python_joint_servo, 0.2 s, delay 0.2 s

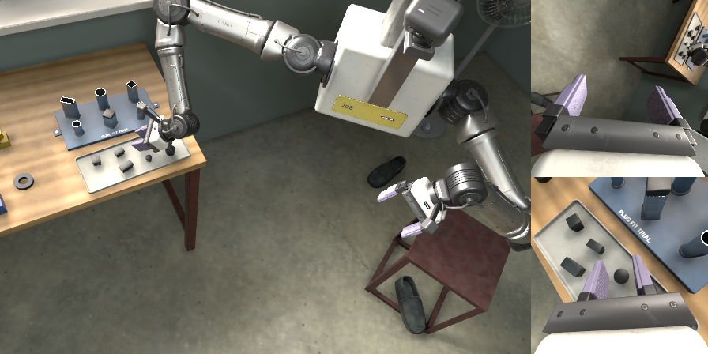R joints 49 99 -95 122 19 -79 -45, 252 -644 44, 12 -77 -63, -99 -16 0, 39. L joints 72 38 -49 126 89 -88 -125, 427 83 318, 17 -54 -83, -51 -77 39, 94. Torso joints 323. Camera 968 -264 1175, -53 2 -85, -22 96 16
right.servo_j([0.847, 1.733, -1.664, 2.133, 0.340, -1.373, -0.779])
right.gripper.move(0.039)
left.servo_j([1.262, 0.664, -0.861, 2.200, 1.556, -1.541, -2.185])
left.gripper.move(0.094)
torso.move(0.323)

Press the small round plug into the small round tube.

right.servo_j([0.846, 1.730, -1.665, 2.129, 0.339, -1.372, -0.777])
right.gripper.move(0.000)
